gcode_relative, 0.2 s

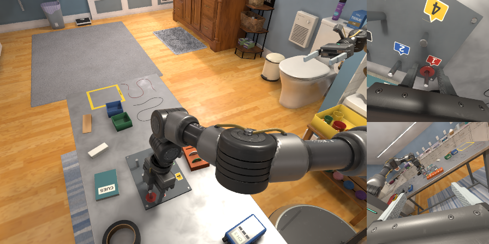R 436 -104 1115, 18 96 -20, 90 -24 -36, 110. L 460 685 881, 1 26 -97, -100 3 0, 45. Camera 88 852 1566, 58 -45 -68, -61 -79 0

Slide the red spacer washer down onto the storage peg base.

T2 G91 G1 X-0.2 Y-0.5 Z3.1 A0.2 B0.2 C0.0 S50.5
